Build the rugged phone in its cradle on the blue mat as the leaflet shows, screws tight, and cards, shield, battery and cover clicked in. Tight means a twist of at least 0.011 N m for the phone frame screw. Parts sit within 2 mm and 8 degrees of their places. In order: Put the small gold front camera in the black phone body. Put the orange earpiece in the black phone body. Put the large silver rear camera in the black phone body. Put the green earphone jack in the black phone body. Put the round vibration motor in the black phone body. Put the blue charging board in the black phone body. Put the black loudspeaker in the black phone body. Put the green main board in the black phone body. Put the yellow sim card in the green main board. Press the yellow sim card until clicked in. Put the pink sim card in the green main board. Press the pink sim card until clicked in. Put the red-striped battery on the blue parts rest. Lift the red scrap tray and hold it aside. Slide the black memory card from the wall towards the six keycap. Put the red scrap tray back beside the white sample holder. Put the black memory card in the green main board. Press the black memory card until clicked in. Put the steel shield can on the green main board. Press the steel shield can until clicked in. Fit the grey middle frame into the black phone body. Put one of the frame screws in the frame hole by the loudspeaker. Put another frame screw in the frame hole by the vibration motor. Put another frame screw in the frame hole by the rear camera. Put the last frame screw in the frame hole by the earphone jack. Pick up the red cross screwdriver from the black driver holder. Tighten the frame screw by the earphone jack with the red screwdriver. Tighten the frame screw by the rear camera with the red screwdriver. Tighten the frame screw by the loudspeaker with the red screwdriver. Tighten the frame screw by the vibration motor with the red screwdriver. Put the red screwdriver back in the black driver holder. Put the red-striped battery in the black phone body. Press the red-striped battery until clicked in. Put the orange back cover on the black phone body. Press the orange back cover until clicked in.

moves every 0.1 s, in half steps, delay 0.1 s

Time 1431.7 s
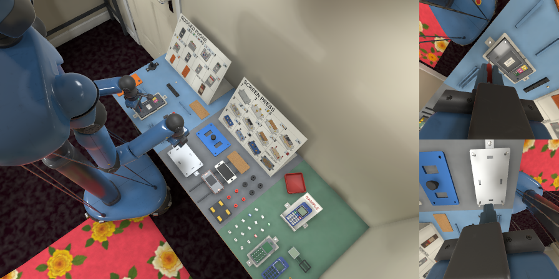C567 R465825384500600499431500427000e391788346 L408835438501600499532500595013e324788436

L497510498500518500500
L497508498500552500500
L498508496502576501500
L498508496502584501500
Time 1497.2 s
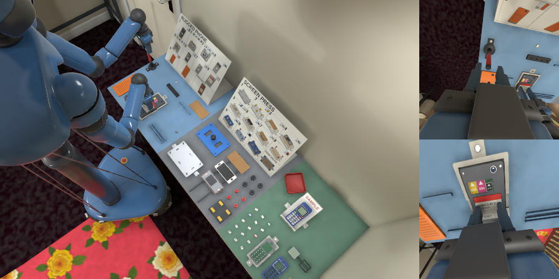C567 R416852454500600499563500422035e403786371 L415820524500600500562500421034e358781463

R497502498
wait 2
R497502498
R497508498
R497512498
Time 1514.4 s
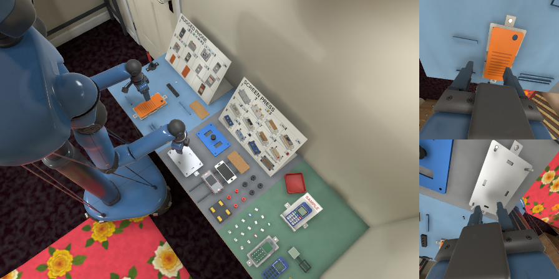C567 R466837384499600500473500404035e389788345 L411836464500600499561500421070e331789435

L469496535
L481498521
L490502508
hold
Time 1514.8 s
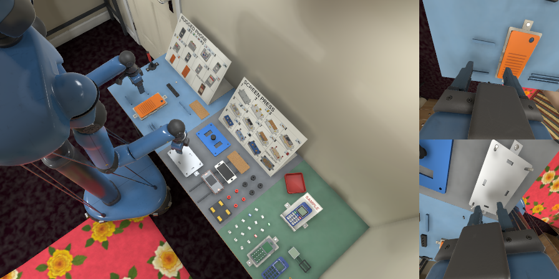C567 R465837384499600500473500404035e389788345 L404834473500600499561500421070e329789433

hold
hold
hold
hold
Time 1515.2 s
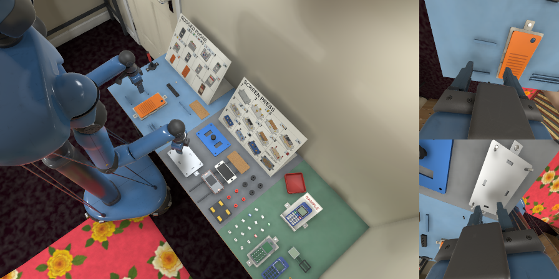C567 R465837384499600500473500404035e389788345 L404834473500600500561500421070e329789433

hold
hold
hold
hold
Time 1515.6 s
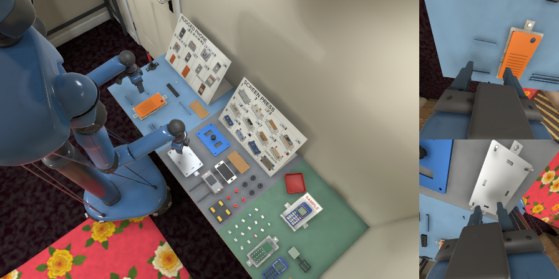C567 R465837384499600500473500404035e389788345 L404834473500600500561500421070e329789433

done
